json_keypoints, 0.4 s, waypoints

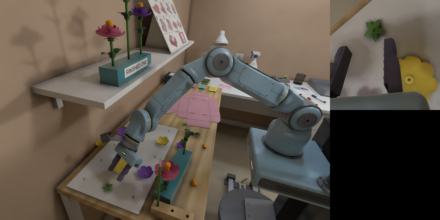R 671 403 53, 31 64 -70, 89 -45 -1, 45. Base. Camera 390 753 535, 25 -83 -50, -95 -32 6
{"arm": {"points": [633.8, 326.1, 137.1, 642.4, 417.4, 53.1, 700.5, 388.2, 52.5]}, "base": [0.0, 0.0, 0.000]}

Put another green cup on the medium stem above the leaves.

{"arm": {"points": [643.2, 352.2, 99.9, 651.4, 442.7, 15.1, 709.4, 413.4, 14.4]}, "base": [0.0, 0.1, 0.000]}
